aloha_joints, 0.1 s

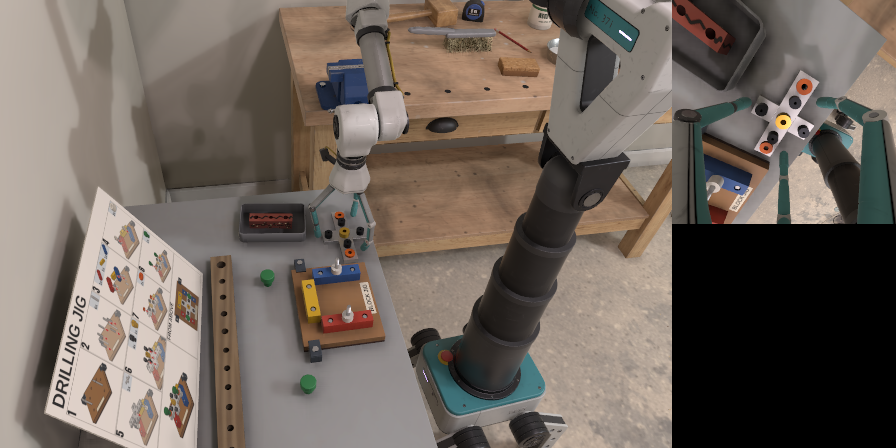R joints 71 53 -120 126 51 -64 -90, 370 -193 24, 0 0 -100, -100 6 0, 109, tips 0 -61 200, 53 30 199, -53 30 200. Torso joints 497. Camera 660 639 944, -21 -67 -72, -97 25 5
[1.246, 0.922, -2.088, 2.207, 0.890, -1.121, -1.573, 0.62, 0.000, -0.061, 0.200, 0.053, 0.030, 0.199, -0.053, 0.030, 0.200, 0.497]

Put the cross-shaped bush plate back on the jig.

[1.223, 0.910, -2.093, 2.179, 0.869, -1.101, -1.576, 0.63, 0.000, -0.061, 0.200, 0.053, 0.031, 0.199, -0.053, 0.031, 0.199, 0.497]
